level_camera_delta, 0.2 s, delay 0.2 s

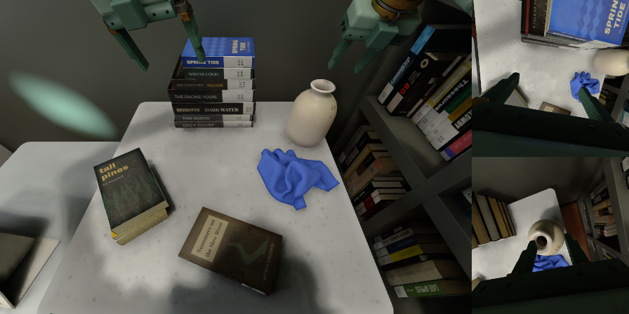R 250 214 436, -6 95 30, 99 9 -7, 52. L -124 170 373, 20 96 18, 98 -19 -10, 110. Base. Head 9 52. Camera 1189, 0 78 62, 100 0 0

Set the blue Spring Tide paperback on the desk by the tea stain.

R447488525509495502476 L508496541501498497500 B500500500
